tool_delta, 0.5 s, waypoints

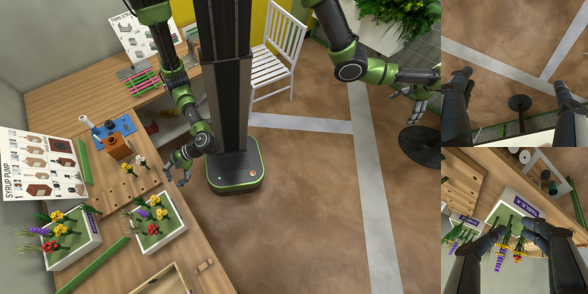R -248 770 297, -39 82 -42, 91 29 -30, 24, tips 0 -21 145, 12 19 147, -12 20 147. L 753 751 599, 0 100 0, -13 0 99, 126, tips 0 75 145, 12 -74 147, -12 -74 147. Base. Camera 942, -7 86 50, 100 8 0

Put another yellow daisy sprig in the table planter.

done
